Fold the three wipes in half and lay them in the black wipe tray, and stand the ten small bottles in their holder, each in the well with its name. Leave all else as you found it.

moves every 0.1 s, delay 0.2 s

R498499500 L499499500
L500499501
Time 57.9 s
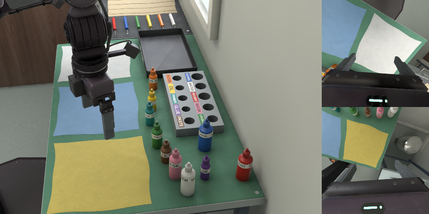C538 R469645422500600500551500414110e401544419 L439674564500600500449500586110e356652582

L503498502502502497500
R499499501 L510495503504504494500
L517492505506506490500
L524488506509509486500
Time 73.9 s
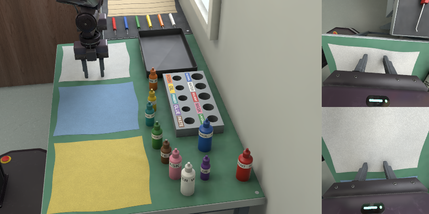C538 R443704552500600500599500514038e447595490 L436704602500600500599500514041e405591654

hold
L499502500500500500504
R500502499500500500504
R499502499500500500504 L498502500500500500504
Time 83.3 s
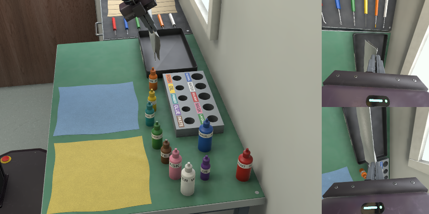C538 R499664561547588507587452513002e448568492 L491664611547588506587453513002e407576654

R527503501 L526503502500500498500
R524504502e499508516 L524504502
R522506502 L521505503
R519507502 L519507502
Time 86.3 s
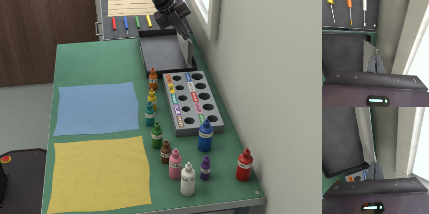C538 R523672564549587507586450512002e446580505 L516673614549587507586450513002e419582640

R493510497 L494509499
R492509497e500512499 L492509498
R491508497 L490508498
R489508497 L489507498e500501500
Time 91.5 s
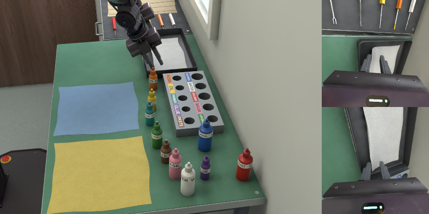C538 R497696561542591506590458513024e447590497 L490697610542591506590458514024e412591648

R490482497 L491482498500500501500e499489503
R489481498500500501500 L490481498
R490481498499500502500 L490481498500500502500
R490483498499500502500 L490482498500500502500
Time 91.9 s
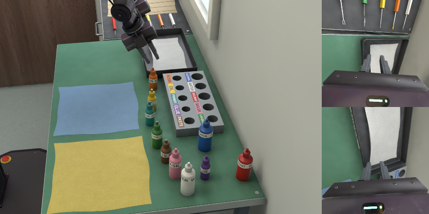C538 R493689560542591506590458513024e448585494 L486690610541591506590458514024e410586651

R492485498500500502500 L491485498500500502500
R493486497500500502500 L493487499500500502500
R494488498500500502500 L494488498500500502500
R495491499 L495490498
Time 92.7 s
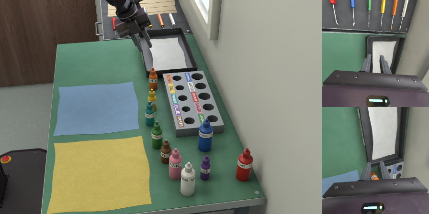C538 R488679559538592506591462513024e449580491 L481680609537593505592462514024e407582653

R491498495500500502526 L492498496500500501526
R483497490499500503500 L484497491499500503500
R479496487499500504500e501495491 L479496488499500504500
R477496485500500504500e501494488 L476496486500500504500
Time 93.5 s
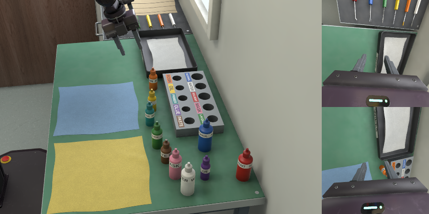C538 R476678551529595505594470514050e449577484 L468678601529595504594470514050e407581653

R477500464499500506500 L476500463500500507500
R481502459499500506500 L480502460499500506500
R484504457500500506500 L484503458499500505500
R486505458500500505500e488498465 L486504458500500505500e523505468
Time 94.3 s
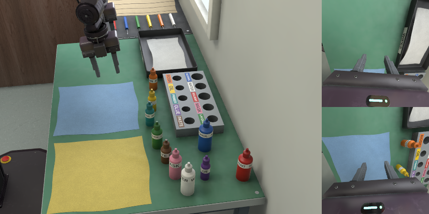C538 R460680516513599502598487515050e440575451 L452681566512599502598488515050e425585630

R492509459499500504500 L491509458499500504500e514500458
R492511460499500505500 L492510460499501504500e511500459
R492513464499500504500e481508478 L493512464499501504500e506509464
R493515468499500504500e483511482 L493516469499500504500e503513467
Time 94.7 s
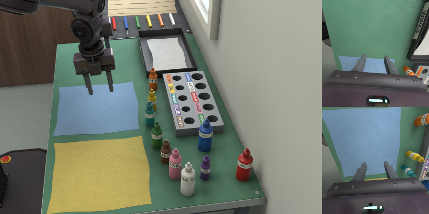C538 R457684499508600501599492515050e433576440 L449684549507600501599493515050e430587617

R495518474499501504500 L494518475499500503500
R496519480 L495519480499500502500
R497520487500500501500 L497520488
R498519493500500501500 L498520494500500501500
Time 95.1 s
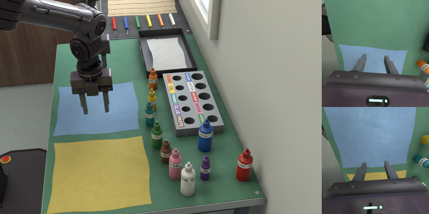C538 R455692486501600500599499514050e426580432 L447692536501600500599499515050e431592603

R498517498 L499518498
R498515500e502513503 L499515500e496514496
R499511501e501512502 L499511501e497510498
R499507501 L498507501
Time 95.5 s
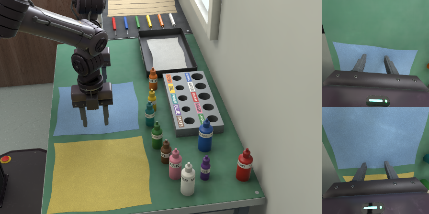C538 R454700483500600500599500514050e426584432 L447700533499600500599501515050e430597597

L499503501
hold
hold
hold
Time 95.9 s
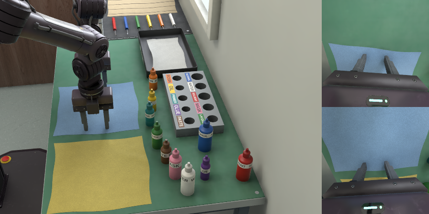C538 R454703483500600500599500514050e426587432 L447703533499600500599501515050e430600597

hold
hold
R499500502 L498499502
hold
R499499502
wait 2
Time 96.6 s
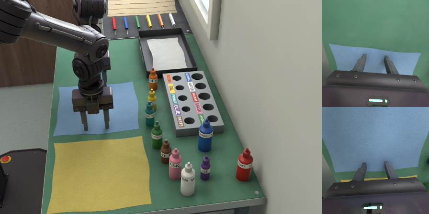C538 R454703483500600500599500514050e426587432 L447703533500600500599500515050e430600597

L499500501
R499500500 L499501501
R499502500 L499502501
R499503501 L499502501
R499502501 L499503501
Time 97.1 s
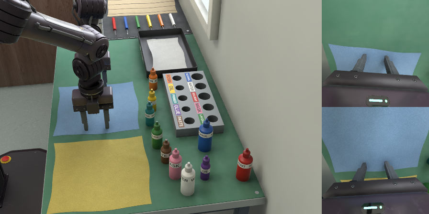C538 R454704483500600500599500514050e426587432 L447704533500600500599500515050e430600597

R499503501
hold
R499502501
hold
hold
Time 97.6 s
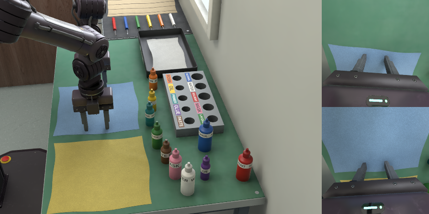C538 R454704483500600500599500514050e427587433 L447704533500600500599500515050e430600597

L499502501
hold
R499501501
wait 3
R499501501500500500493 L499503501500500500493
R499502501
L499502501
R499502501500500500504 L499502501499500500504
L499503501
R499501501500500500493 L499503501500500500493
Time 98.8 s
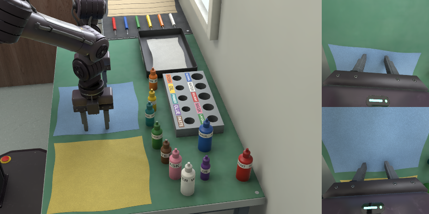C538 R454704483500600500599500514046e427587433 L447704533500600500599500515044e430600597

hold
R499502501
R499502501500500500493 L498503501500500500493
hold
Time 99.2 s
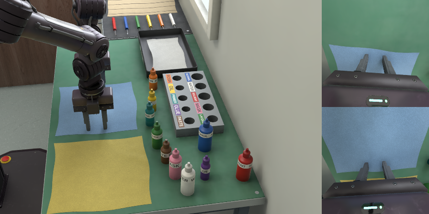C538 R454704483500600500599500514038e427587433 L447704533500600500599500515038e430600597

R499502500501500500493 L499503501499500500493
hold
R498502500500500500493 L499502502500500500493
hold
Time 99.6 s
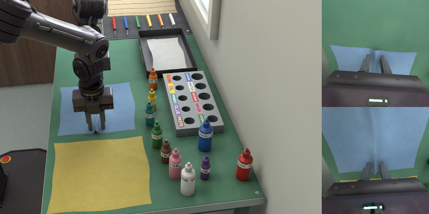C538 R454704483500600500599500514026e427587433 L447704533500600500599500514027e430601597

R499502500500500500493 L499503501500499500493
hold
R499502500500500500495 L498503501500500500495
hold
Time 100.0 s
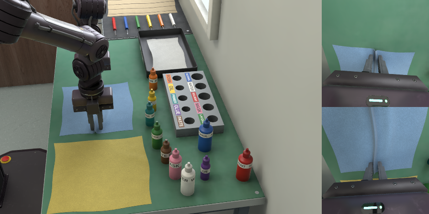C538 R454704483500600500599500514013e426587432 L447704533500600500599500515014e430601597

R499502500500500500497 L499503502500500501497
hold
L498503501500500500497
hold
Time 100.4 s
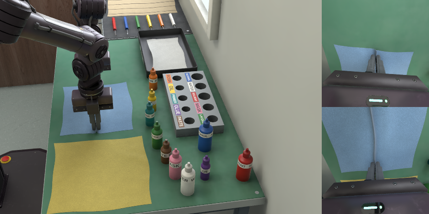C538 R454704483500600500599500515002e426587432 L447704533500600500599500515003e430601597

R500502500500500500497
hold
hold
R500503501500500500504 L499503501500500500504
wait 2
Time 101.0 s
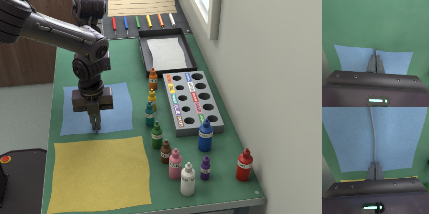C538 R454704483500600500599500515002e426587432 L447704533500600500599500515002e430601597

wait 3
R500499500 L499500501
R500495500 L499496501
R500491501 L499491501
R498487501 L498487501
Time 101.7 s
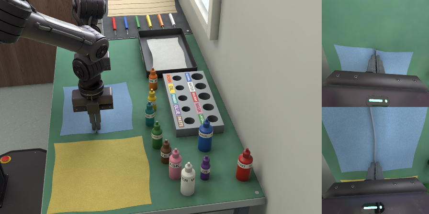C538 R454704483500600500599500515002e426587433 L447704533500600500599500515002e430601597

R498485501 L498485501
R498484501 L498484501499500501500
R499482501 L499482501
R499481501 L500481501500500500500
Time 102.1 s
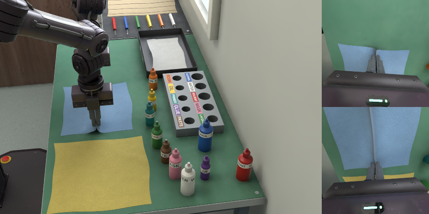C538 R454699483500600500599500515002e425585431 L447699533500600500599500515002e430598598

R500478501500500499500 L499479501
R499477501 L498477501
R499475502500500498500 L499475502500500498500e504479500
R499473503500500496500 L499474503501500496500e504473500
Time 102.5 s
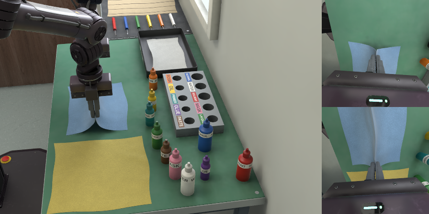C538 R454690483500600501599500515002e422582428 L447691533500600499599500515002e431594601

R500472504500500494500 L500471505501500494500e503472502
R500472507501500493500 L500471508501500493500e502468504
R500474515501500493500 L500474515501500493500
R500478522501500492500 L500478522501500493500
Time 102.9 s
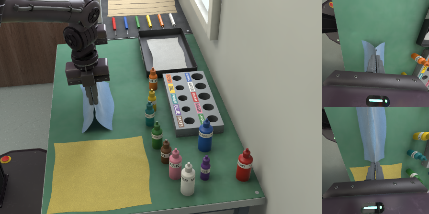C538 R455677485508600501599492515002e417578424 L447677535507600500599493515002e433580603

R502483529500500493500 L502484528501500493500
R502488532500500495500e524493519 L502488532501500494500
R502491533501500496500 L502491533501500496500
R502491532501500496500 L502492532501500496500
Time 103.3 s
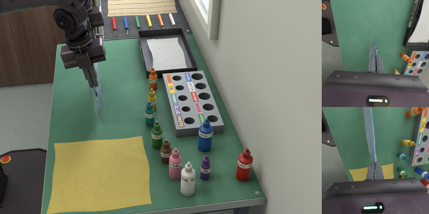C538 R455669495518598503597482514002e423575429 L448669545517598502597482515002e431574613

R502493532501500496500 L502493532501500496500
R502494532501500496500 L502494532500500496500
R503495533500500496500 L504495533500500496500
R505496533500500496500 L505496533501500496500
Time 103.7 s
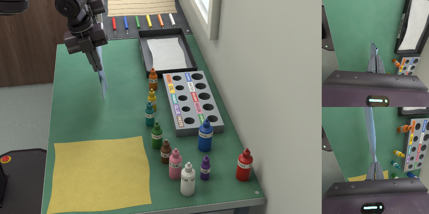C538 R457666509524597504596476514002e433574439 L449666559523597503596477514002e426571626

R506497533500500496500e520496532 L506497533501500496500
R507497532501500496500 L506498532501500497500
R508497532501500496500 L507498532500500497500
R508497532501500496500 L508498532500500496500
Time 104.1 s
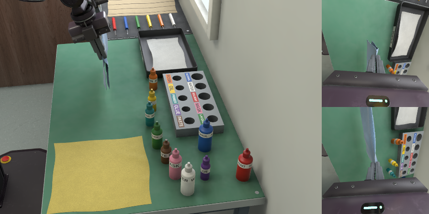C538 R459664523529595504594470514002e442573453 L452664573529596504595471514002e419570639

R509497532e512489536 L510498531501500497500
R510498530500500497500e510487536 L511498530501500497500
R513498529500500496500e508495533 L513498530500500497500
R514499528501500497500 L514498529500500497500
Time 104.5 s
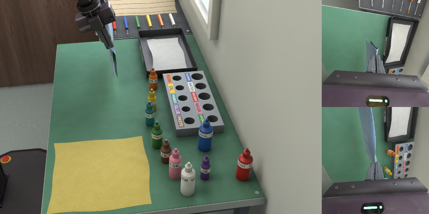C538 R463663536533594505593466513002e446571464 L455664586533594504593467514002e413570648

R517498527501500497500 L517498527501500496500
R520498524501500496500 L520498524501500496500
R524498519501500496500 L524498519501500496500
R528499514501500496500 L528499515501499496500
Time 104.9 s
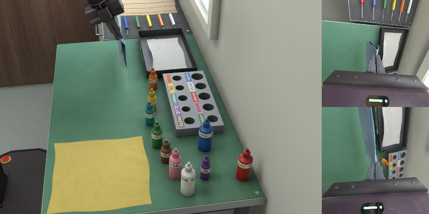C538 R469663549538593505592462513002e448570477 L462663599537593505592463513002e404570656

R530499510501500496500 L531499510500500496500e505500496
R531499508501499495500 L531499508500500496500
R531500507501500495500 L531499507501500496500
R531500507501500496500 L531499507501500496500
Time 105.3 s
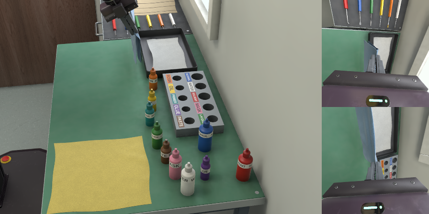C538 R481663557543590506589457513002e449572484 L474663606542591506590458513002e403571657

R530500506500500497500 L530500506500500496500
R529501505500500497500 L529501505500500497500
R528501504 L528501504501500498500e515501486
R526501503501500498500 L526500504501500498500
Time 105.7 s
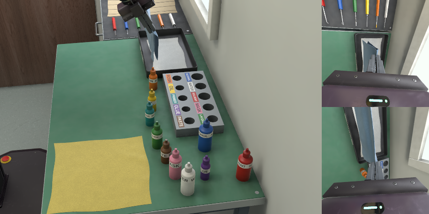C538 R497663561548588507587452513002e449574489 L490664611547588506587453513002e407572653

R524501503 L524500503500500498500
R522502502 L522502502
R519503502 L519504502
R517505502 L517505502
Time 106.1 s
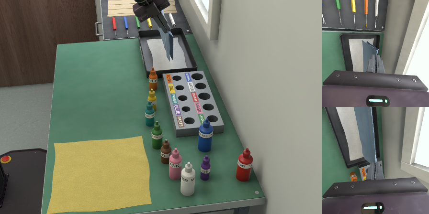C538 R509664563550587507586450512002e449576494 L502664613549587507586451513002e412573648

R515506501 L515506501
R513506500 L513506500
R511506500 L511505500
R509506500 L509505500
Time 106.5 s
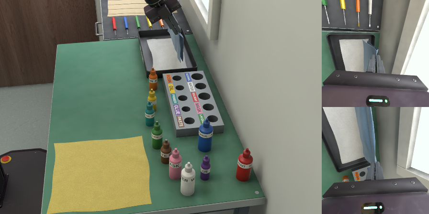C538 R516667564550587507586450512002e448579498 L509667614549587506586451513002e415575645

R507505500 L507505501
R506503500 L506504500
R504502499 L505503500
R503502498 L503501499
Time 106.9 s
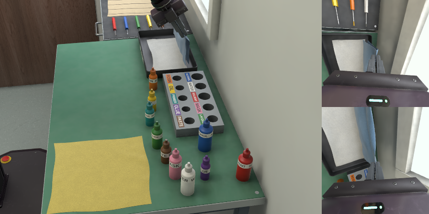C538 R521670565550587507586450512002e447582501 L514670615549587506586451513002e418578642

L501500499
R499499499
hold
hold
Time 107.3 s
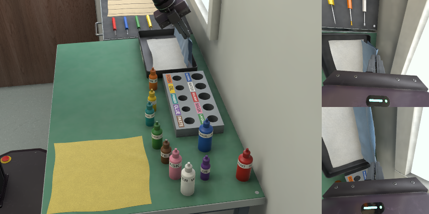C538 R523671565550586507586450512002e447583503 L516671615549587506586450513002e419579640

hold
hold
R498499497 L499498498
R498499496 L499498497
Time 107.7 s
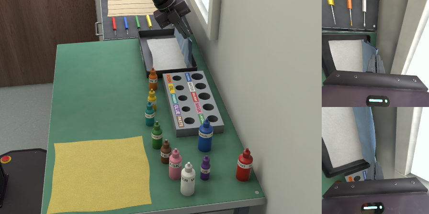C538 R523671565550586507586450512002e447583503 L516671615549587506586450513002e419579640

hold
hold
hold
hold
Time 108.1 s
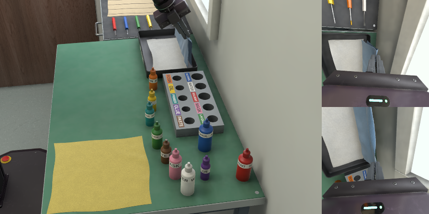C538 R523671564550586507586450512002e447583503 L516671614549587507586450513002e419579640

R498503499 L498503499
R497507498 L497506499
R496509498 L497509499
R495509498 L495510499e504503494
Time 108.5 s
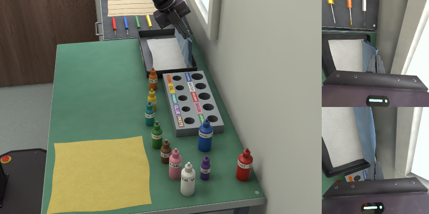C538 R523672564550586507586450512002e447584503 L515672614549587506586450513002e419580640

R493510498e499505504 L493510498e501503496
R491509497 L491508497
R489507498 L489508498
R488508497 L488507498
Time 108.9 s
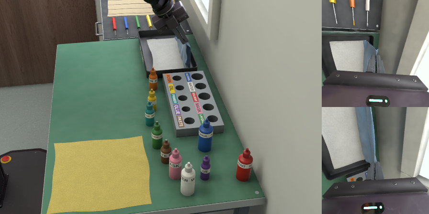C538 R521677564550586507586450512002e447585502 L514677614549587507586450513002e419581640

R488508497 L489507497
R489508497 L489508497500500501500
R489509497500500501500 L489508498
R489509497 L488509498
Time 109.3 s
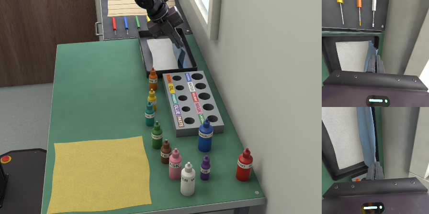C538 R517681563550586507586450512002e447587500 L509681613549587506586451513002e418582642

R488508497500500501500 L488509498500500501500
R489508497500500501500 L489508498
R489508498500500501500 L490508498500500501500
R489509498500500501500 L489508498500500501500
